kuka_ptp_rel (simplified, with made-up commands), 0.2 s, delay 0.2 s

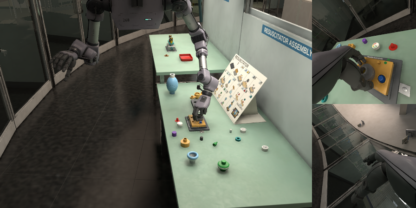R joints -20 14 135 -23 -35 16, 450 -343 473, 69 -31 -65, 71 12 69, 96, tips 15 -12 123, 26 105 124, 5 106 125, -16 106 122, -40 102 103. L joints -40 28 98 68 -32 -68, 159 350 54, 0 0 -100, -76 65 0, 63, tips 16 -8 124, 24 -86 125, 5 -87 125, -11 -40 64, -27 -38 58. Torso joints 645. Base. Camera 1662 25 916, -89 4 -45, 5 100 -2

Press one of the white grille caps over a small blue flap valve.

L: PTP_REL {A1 -1.16, A2 0.67, A3 1.85, A4 -1.18, A5 0.41, A6 2.25}
L: GRIP(61.1)
